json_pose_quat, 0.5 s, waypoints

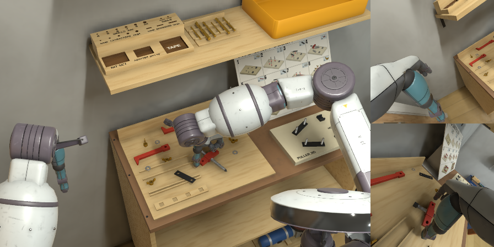R 722 3 41, -1 -1 -100, 33 -94 0, 69, tips 21 -3 153, 21 118 155, 8 54 92. L 644 496 317, 0 0 -100, -100 0 0, 119, tips 22 14 152, 30 -130 154, 6 -130 154. Base. Camera -136 444 1195, 64 -26 -72, -40 -92 -2
{"right": {"position": [0.722, 0.003, 0.041], "rotation": [0.002, 0.986, 0.169, -0.005], "gripper": 0.069, "thumb": [0.021, -0.003, 0.153], "index": [0.021, 0.118, 0.155], "middle": [0.008, 0.054, 0.092]}, "left": {"position": [0.644, 0.496, 0.317], "rotation": [0.002, 0.708, -0.707, -0.001], "gripper": 0.119, "thumb": [0.022, 0.014, 0.152], "index": [0.030, -0.130, 0.154], "middle": [0.006, -0.130, 0.154]}, "base": [0.000, 0.000, 0.000]}

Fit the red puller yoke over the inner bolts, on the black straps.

{"right": {"position": [0.722, 0.003, 0.028], "rotation": [0.000, 0.985, 0.175, -0.002], "gripper": 0.068, "index": [0.021, 0.116, 0.154]}, "left": {"position": [0.644, 0.495, 0.317]}}
